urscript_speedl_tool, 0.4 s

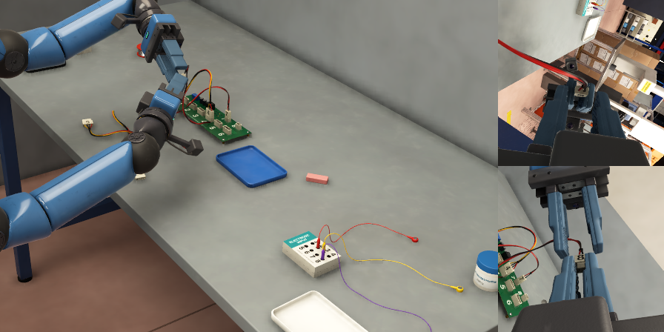R -113 667 1435, 24 -18 95, 32 -91 -25, 10. L -120 655 1469, 41 38 -83, 33 -91 -25, 28. Camera 859, 2 51 86, 100 -4 0

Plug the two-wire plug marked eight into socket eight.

speedl(in_tool([0.000, 0.000, 0.000, 0.00, 0.00, 0.00]), a=5) # right
rq_move(255) # right
speedl(in_tool([0.017, 0.000, 0.015, 0.03, -0.16, -0.04]), a=5) # left
rq_move(255) # left
